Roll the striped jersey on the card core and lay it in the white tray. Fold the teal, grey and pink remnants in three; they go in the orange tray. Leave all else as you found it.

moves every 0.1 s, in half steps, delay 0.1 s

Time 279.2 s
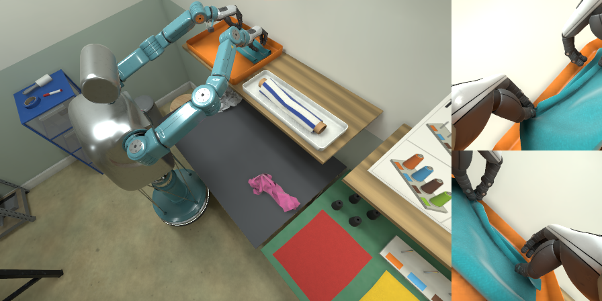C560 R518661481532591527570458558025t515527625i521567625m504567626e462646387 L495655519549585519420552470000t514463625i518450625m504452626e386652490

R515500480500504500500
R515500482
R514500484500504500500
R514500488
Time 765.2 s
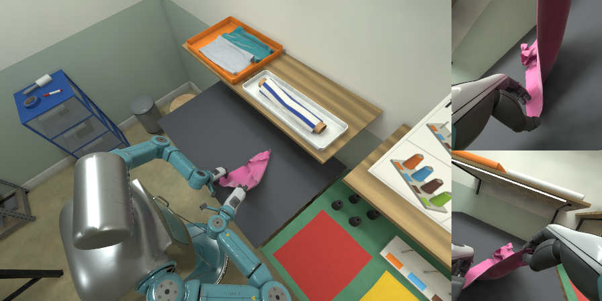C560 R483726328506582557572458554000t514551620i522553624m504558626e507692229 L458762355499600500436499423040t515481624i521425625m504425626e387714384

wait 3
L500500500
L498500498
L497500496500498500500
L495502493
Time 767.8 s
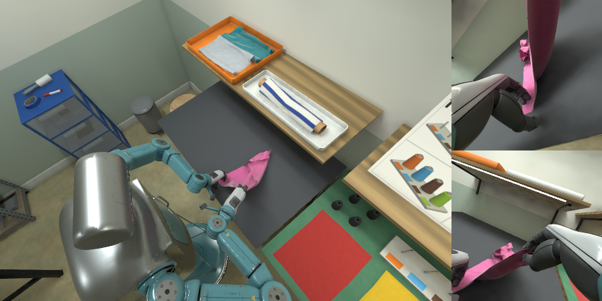C560 R483726328506582557572458554000t514551620i522553624m504558626e507693229 L456765352499600499440498420040t515481624i521425625m504425626e386717381

L500504500
L500506500
L500506500
L500500500m501500500
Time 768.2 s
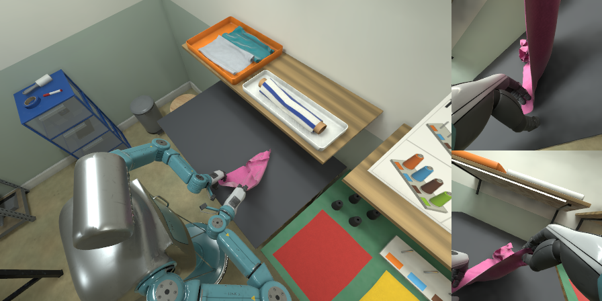C560 R483726328506582557572458554000t514551620i522553624m504558626e507692229 L456765352500600499440499420040t515481624i521426625m504426625e386717381

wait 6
L500502500
L500504500
Lm499500500
L498506500
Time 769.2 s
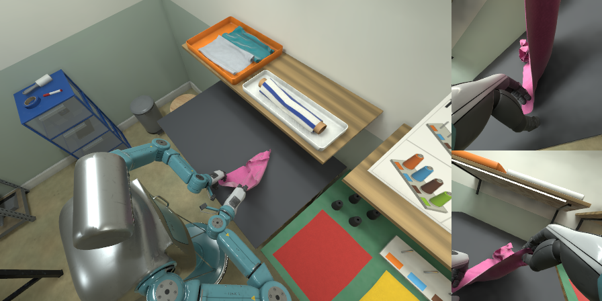C560 R483726328506582557572458554000t514551620i522553624m504558626e507692229 L456765352500600499440499420040t515481624i521426625m504426625e386717381

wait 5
R502498502 Lm500499500
R502496502 Lm500499501
R502494502 Li500498500
R504494503 Li500498501
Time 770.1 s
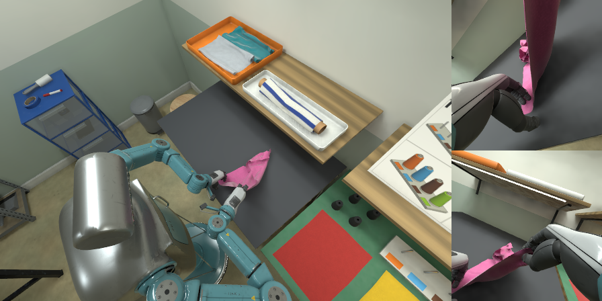C560 R483726328506582557572458554000t514551620i522553624m504558626e507692230 L456765352500600499440499420040t515481624i521426625m504426625e386717381

R505492505
R505492505
R503492504
R503492504 L500506500i500498500m501499500
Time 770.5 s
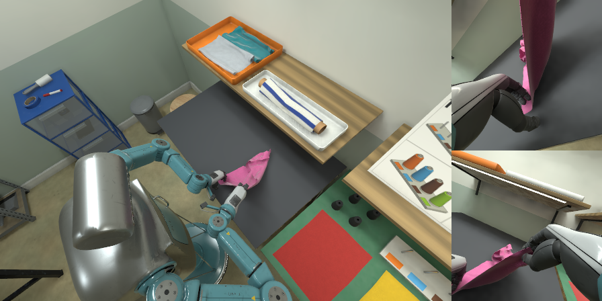C560 R484724329506582557572458554000t514551620i522553624m504558626e507691230 L456765352500600499440499420040t515481624i521426626m504426625e386717381

R503494504
R504496503
L498504500
Lm500498501
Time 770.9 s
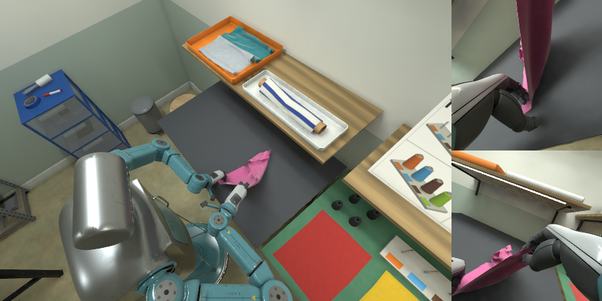C560 R484723330506582557572458554000t514551620i522553624m504558626e508691230 L456765352500600499440499420040t515481624i521426625m505426625e386717381

hold
L500506500m499499501
R500500500
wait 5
R502500502
R504498503
